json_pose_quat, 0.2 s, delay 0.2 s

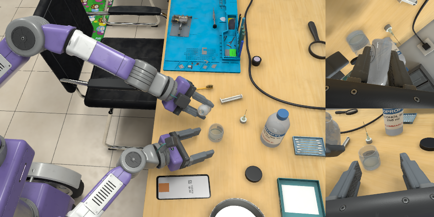R 720 176 54, 84 47 -28, 49 -87 0, 69. L 723 269 93, 80 -4 -60, 52 57 64, 32. Camera 687 -242 866, -10 55 -83, 99 9 -6
{"right": {"position": [0.720, 0.176, 0.054], "rotation": [0.149, -0.773, -0.201, -0.583], "gripper": 0.069}, "left": {"position": [0.723, 0.269, 0.093], "rotation": [0.403, 0.425, 0.788, 0.191], "gripper": 0.032}}

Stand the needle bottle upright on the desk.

{"right": {"position": [0.721, 0.131, 0.064], "rotation": [0.150, -0.774, -0.202, -0.581]}, "left": {"position": [0.697, 0.261, 0.085], "rotation": [0.432, 0.304, 0.839, 0.130], "gripper": 0.027}}
